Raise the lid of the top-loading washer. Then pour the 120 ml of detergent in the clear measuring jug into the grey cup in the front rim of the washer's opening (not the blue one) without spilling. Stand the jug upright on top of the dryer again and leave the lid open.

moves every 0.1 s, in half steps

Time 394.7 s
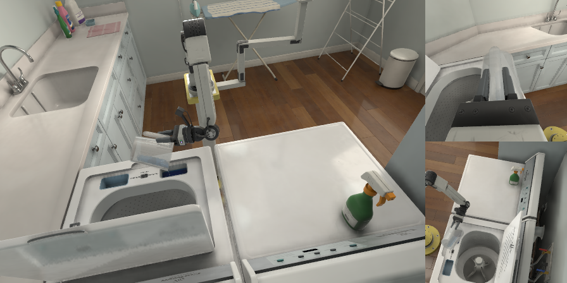C544 R436645409400505502502500600022

hold
hold
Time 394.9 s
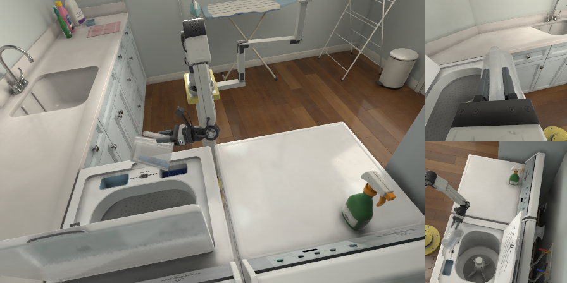C544 R436645409400505502502500600022

hold
hold
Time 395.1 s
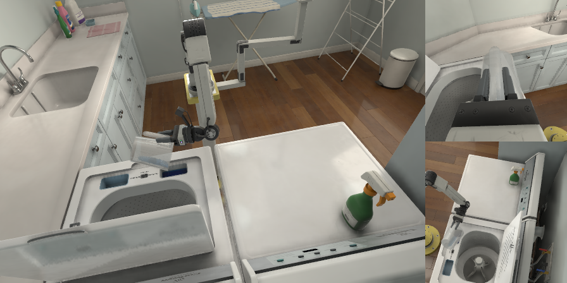C544 R436645409400505502502500600022

hold
hold
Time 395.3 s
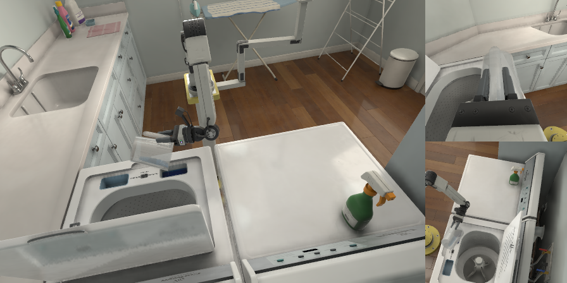C544 R436645409400505502502500600022

hold
hold
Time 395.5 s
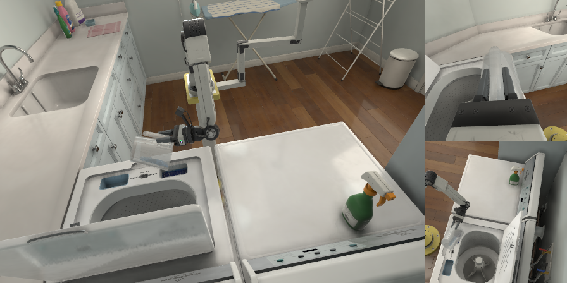C544 R436645409400505502502500600022

hold
hold
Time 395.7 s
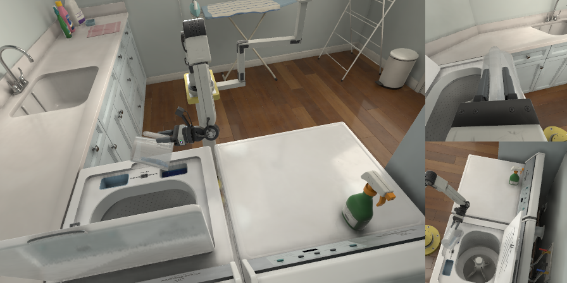C544 R436645409400505502502500600022

hold
hold
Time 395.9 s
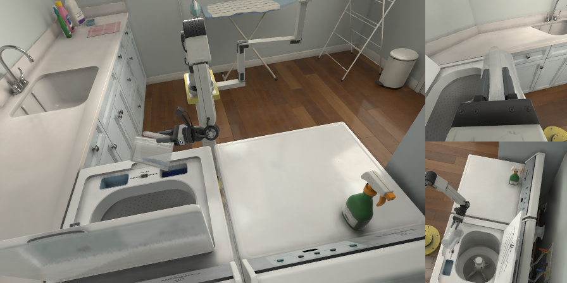C544 R436645409400505502502500600022

hold
hold
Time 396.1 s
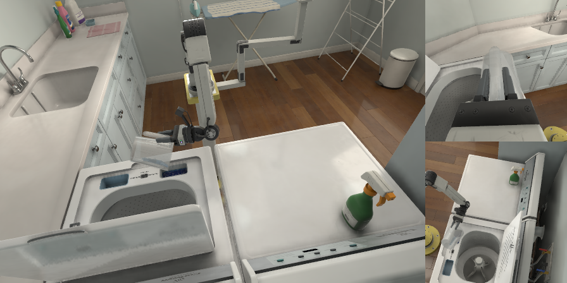C544 R436645409400505502502500600022

hold
hold
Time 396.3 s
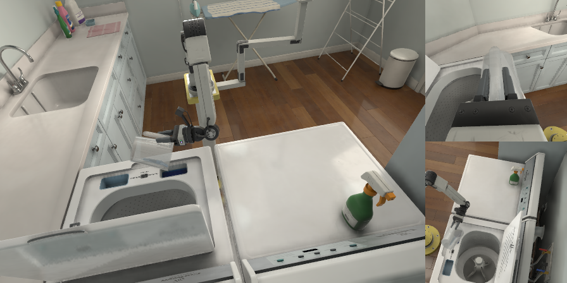C544 R436645409400505502502500600022

hold
R489500501499500494500
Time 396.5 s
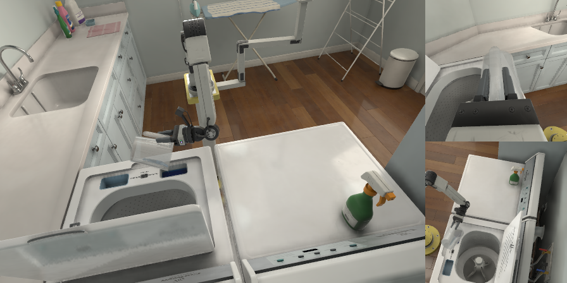C544 R436645409400505502502500600022

R476500502499500485500
R460502501498500476500
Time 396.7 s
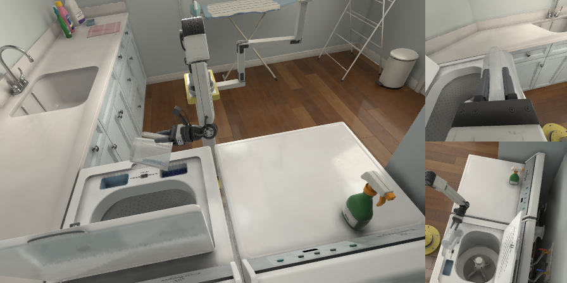C544 R434645409401511502502500600022

R453506500499500469500
R446510502498500462500
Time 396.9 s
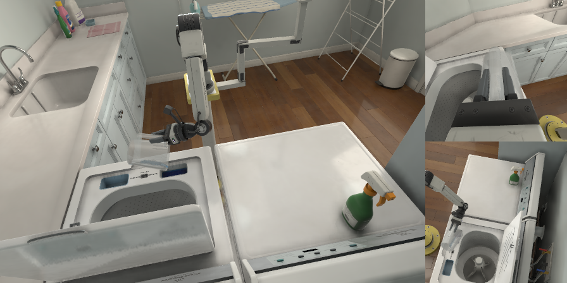C544 R429646409402522502502500600022

R445514502499500460500
R444518501500500462500
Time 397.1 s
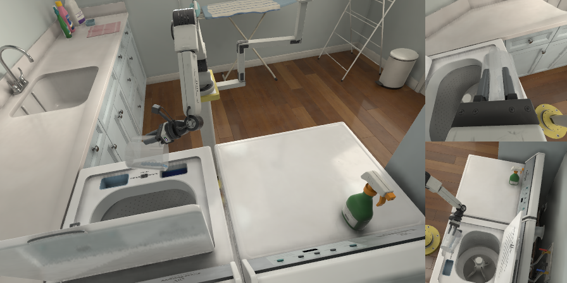C544 R423647410407536502502500600022

R445518500500500462500
R448508501499500460500
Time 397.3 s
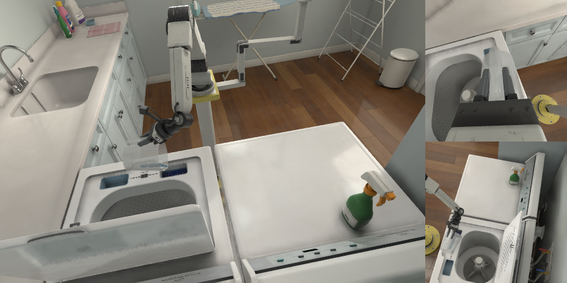C544 R417649410413549502502500600022

R451496501499500460500
R457488500499500460500
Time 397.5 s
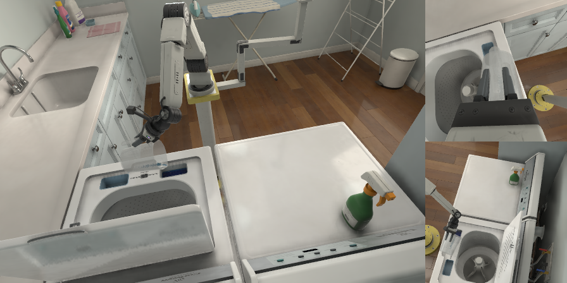C544 R412649410421561502502500600022

R466488500498500462500
R486488499498502462500
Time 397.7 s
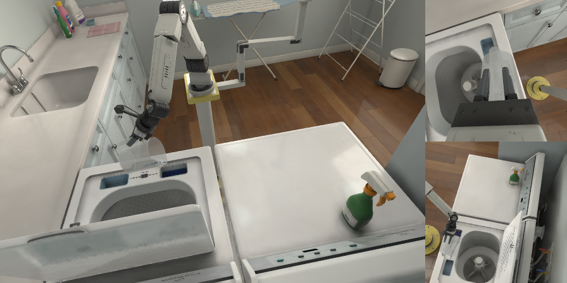C544 R408648410430572502502500600022

R510490497499504460500
R543492495499504460500
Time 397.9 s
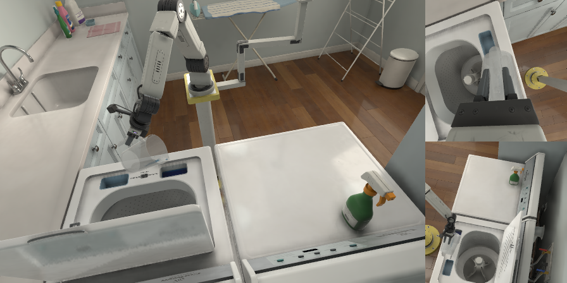C544 R409647410442581502504500600022

R569496493497506461500
R594500493498508462500
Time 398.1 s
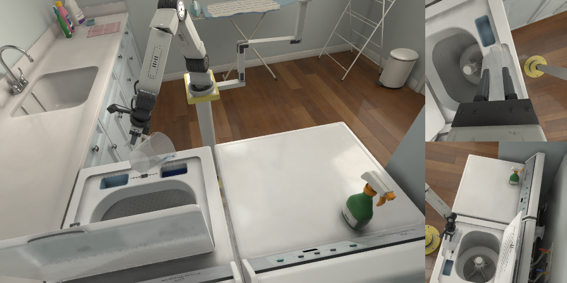C544 R416647409454589502506500600022

R611502491497508465500
R621504492496508468500
